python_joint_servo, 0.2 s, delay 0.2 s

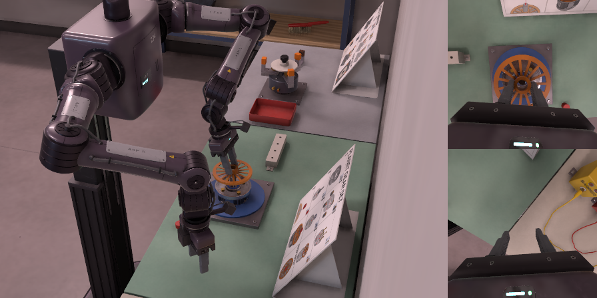R joints 105 74 -122 103 -72 0 -107, 423 -400 194, 0 0 -100, 71 -71 0, 56. L joints 86 24 -115 119 -67 -31 -4, 363 60 140, 26 -3 -97, -11 -99 0, 35. Torso joints 912. Base. Camera 829 -1369 1289, -26 77 -58, 95 31 -2
right.servo_j([1.837, 1.286, -2.136, 1.800, -1.252, 0.000, -1.860])
right.gripper.move(0.056)
left.servo_j([1.494, 0.418, -2.007, 2.080, -1.172, -0.549, -0.063])
left.gripper.move(0.035)
torso.move(0.912)
base.move(0.000, 0.000, 0.000)

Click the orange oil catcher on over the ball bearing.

right.servo_j([1.837, 1.287, -2.136, 1.800, -1.251, 0.000, -1.862])
left.servo_j([1.486, 0.419, -2.013, 2.074, -1.161, -0.559, -0.074])
left.gripper.move(0.024)
